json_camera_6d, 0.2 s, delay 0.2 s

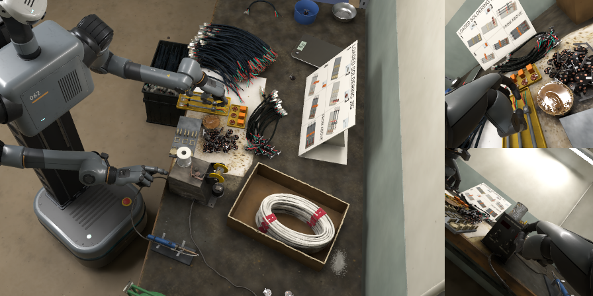R -254 121 1699, 62 43 66, 79 -33 -52, 0, tips 35 77 94, 30 111 120, 6 40 64, -13 37 60. L -34 -181 1935, -5 54 84, -100 -1 -6, 9, tips 17 -28 107, 26 -64 109, 6 -44 75, -13 -40 67. Base. Camera 2322, 4 -54 -84
{"right": {"position": [-0.254, 0.121, 1.699], "rotation": [0.010, -0.840, 0.542, 0.788, -0.327, -0.522], "gripper": 0.000, "thumb": [0.035, 0.077, 0.094], "index": [0.030, 0.111, 0.120], "middle": [0.006, 0.040, 0.064], "ring": [-0.013, 0.037, 0.060]}, "left": {"position": [-0.034, -0.181, 1.935], "rotation": [0.027, 0.841, -0.541, -0.998, -0.006, -0.059], "gripper": 0.009, "thumb": [0.017, -0.028, 0.107], "index": [0.026, -0.064, 0.109], "middle": [0.006, -0.044, 0.075], "ring": [-0.013, -0.040, 0.067]}, "base": [0.000, 0.000, 0.000]}

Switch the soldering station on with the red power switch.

{"right": {"position": [-0.267, 0.117, 1.701], "rotation": [0.013, -0.841, 0.541, 0.791, -0.322, -0.520], "gripper": 0.000, "thumb": [0.035, 0.077, 0.095], "index": [0.030, 0.110, 0.120], "middle": [0.006, 0.041, 0.065], "ring": [-0.013, 0.037, 0.060]}, "left": {"position": [-0.035, -0.182, 1.934], "rotation": [0.027, 0.841, -0.541, -0.998, -0.005, -0.057], "gripper": 0.009, "thumb": [0.017, -0.028, 0.107], "index": [0.025, -0.064, 0.109], "middle": [0.006, -0.044, 0.075], "ring": [-0.013, -0.040, 0.066]}, "base": [0.000, 0.000, 0.000]}
